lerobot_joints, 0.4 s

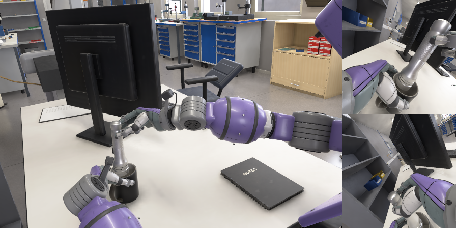R joints 121 -20 -67 42 35 -35 109, 687 333 223, 17 91 -37, 98 -19 0, 23, tips 15 27 124, 23 64 125, 6 65 125, -10 42 57. L joints 73 38 4 75 69 -66 29, 682 348 77, 30 -77 -57, -93 -37 0, 70, tips 15 -6 125, 21 -92 125, 4 -89 125, -12 -86 122. Torso joints 260. Camera 17 505 545, 82 -42 -38, -48 -88 -7
{"right_j1.pos": 120.8, "right_j2.pos": -20.5, "right_j3.pos": -66.5, "right_j4.pos": 41.7, "right_j5.pos": 35.2, "right_j6.pos": -34.8, "right_j7.pos": 108.9, "right_grip.pos": 24, "right_thumb_x.pos": 15.0, "right_thumb_y.pos": 26.7, "right_thumb_z.pos": 124.3, "right_index_x.pos": 23.4, "right_index_y.pos": 64.3, "right_index_z.pos": 125.4, "right_middle_x.pos": 5.6, "right_middle_y.pos": 65.5, "right_middle_z.pos": 125.4, "right_ring_x.pos": -9.9, "right_ring_y.pos": 41.6, "right_ring_z.pos": 57.0, "left_j1.pos": 73.5, "left_j2.pos": 38.5, "left_j3.pos": 3.6, "left_j4.pos": 74.7, "left_j5.pos": 69.3, "left_j6.pos": -65.7, "left_j7.pos": 28.6, "left_grip.pos": 73, "left_thumb_x.pos": 15.1, "left_thumb_y.pos": -5.6, "left_thumb_z.pos": 124.5, "left_index_x.pos": 20.6, "left_index_y.pos": -92.1, "left_index_z.pos": 125.3, "left_middle_x.pos": 3.7, "left_middle_y.pos": -89.4, "left_middle_z.pos": 125.2, "left_ring_x.pos": -12.3, "left_ring_y.pos": -85.5, "left_ring_z.pos": 121.5, "t1.pos": 259.6}

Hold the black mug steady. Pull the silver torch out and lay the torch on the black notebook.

{"right_j1.pos": 125.9, "right_j2.pos": -20.2, "right_j3.pos": -70.5, "right_j4.pos": 40.3, "right_j5.pos": 42.0, "right_j6.pos": -34.7, "right_j7.pos": 109.5, "right_grip.pos": 9, "right_thumb_x.pos": 18.0, "right_thumb_y.pos": 53.2, "right_thumb_z.pos": 114.9, "right_index_x.pos": 21.5, "right_index_y.pos": 50.7, "right_index_z.pos": 121.4, "right_middle_x.pos": 5.3, "right_middle_y.pos": 51.9, "right_middle_z.pos": 120.1, "right_ring_x.pos": -9.9, "right_ring_y.pos": 42.4, "right_ring_z.pos": 56.0, "left_j1.pos": 73.4, "left_j2.pos": 38.4, "left_j3.pos": 3.7, "left_j4.pos": 74.7, "left_j5.pos": 69.3, "left_j6.pos": -65.6, "left_j7.pos": 28.6, "left_grip.pos": 58, "left_thumb_x.pos": 17.0, "left_thumb_y.pos": -34.5, "left_thumb_z.pos": 121.2, "left_index_x.pos": 20.5, "left_index_y.pos": -75.7, "left_index_z.pos": 125.4, "left_middle_x.pos": 4.0, "left_middle_y.pos": -79.7, "left_middle_z.pos": 124.3, "left_ring_x.pos": -12.4, "left_ring_y.pos": -85.8, "left_ring_z.pos": 121.5, "t1.pos": 260.0}
